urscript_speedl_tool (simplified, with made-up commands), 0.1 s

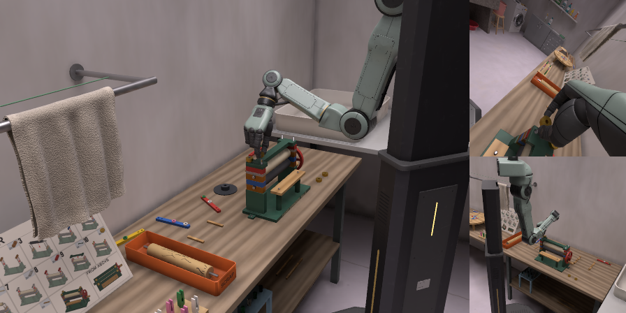R 75 598 1455, -1 100 -1, -54 -1 -84, 9, tips 20 36 148, 21 75 150, 8 54 76, -13 52 67. Base. Camera 866, -1 39 92, 100 3 0

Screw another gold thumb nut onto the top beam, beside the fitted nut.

speedl(in_tool([-0.004, -0.014, 0.006, 0.00, 0.00, 0.00]), a=5)
rq_move(255)
set_thumb([0.000, 0.000, 0.000])
set_index([0.000, 0.000, 0.000])
set_middle([0.000, 0.000, 0.000])
set_ring([0.000, 0.000, 0.000])
set_base([0.000, 0.000, 0.00])
